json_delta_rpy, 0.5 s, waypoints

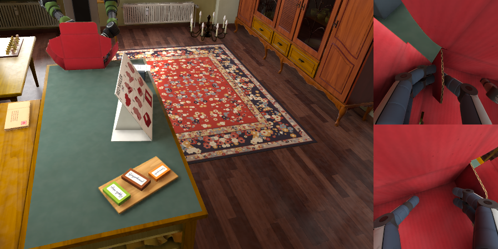R 548 -59 37, 57 -26 -78, -31 -95 9, 66, tips 0 -42 145, 12 40 147, -12 42 146. L 558 107 40, 65 -11 -75, 5 -98 19, 0, tips 0 7 144, 12 -6 144, -12 -7 146. Base. Camera 2434 101 942, -75 25 -61, 27 96 6

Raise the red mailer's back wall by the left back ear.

{"right": {"position": {"x": -58.3, "y": 28.2, "z": 31.6}, "rotation": {"roll": -3.5, "pitch": -3.5, "yaw": 16.3}, "grip": 0.53, "thumb": {"thumb_x": 0.0, "thumb_y": 0.2, "thumb_z": 0.0}, "index": {"index_x": 0.0, "index_y": 1.0, "index_z": 0.0}, "middle": {"middle_x": 0.0, "middle_y": -0.4, "middle_z": 0.0}}, "left": {"position": {"x": -0.9, "y": -0.8, "z": -11.4}, "rotation": {"roll": -0.3, "pitch": 1.0, "yaw": -0.7}, "thumb": {"thumb_x": 0.0, "thumb_y": -28.6, "thumb_z": -18.4}, "index": {"index_x": 0.0, "index_y": 21.7, "index_z": -11.4}, "middle": {"middle_x": 0.0, "middle_y": 23.5, "middle_z": -13.3}}, "base": {"forward": 0.0, "left": -0.1, "turn_left": 0.0}}
